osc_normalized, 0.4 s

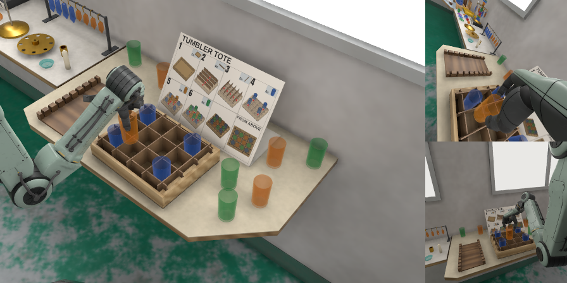R 485 13 200, 1 1 -100, 73 68 1, 31, tips 19 21 149, 19 89 149, 8 54 76, -13 51 67. Base. Camera -168 -810 1160, 55 43 -72, 64 -77 3

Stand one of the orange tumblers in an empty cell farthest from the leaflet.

[-0.023, -0.011, -0.112, 0.000, 0.000, 0.000, 0.73, 0.000, 0.000, 0.000, 0.000, 0.000, 0.000, 0.000, 0.000, 0.000, 0.000, 0.000, 0.000, 0.000, 0.000, 0.000]
